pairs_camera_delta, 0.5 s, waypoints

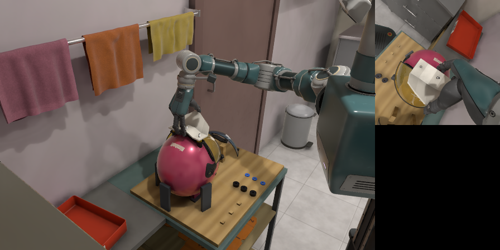R 11 -14 1112, 28 59 76, -56 74 -38, 96, tips 15 -9 124, 24 103 125, 6 105 125, -10 40 66, -22 40 59. Base. Camera 1639, 0 -87 -50

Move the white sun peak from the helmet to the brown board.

grip=-18 thumb thumb_x=+0 thumb_y=+15 thumb_z=+3 index index_x=-1 index_y=-7 index_z=+2 middle middle_x=+0 middle_y=-6 middle_z=+1 ring ring_x=+0 ring_y=+0 ring_z=-3 little little_x=+1 little_y=+0 little_z=-3 | base forward=+0 left=+0 turn_left=+0.0
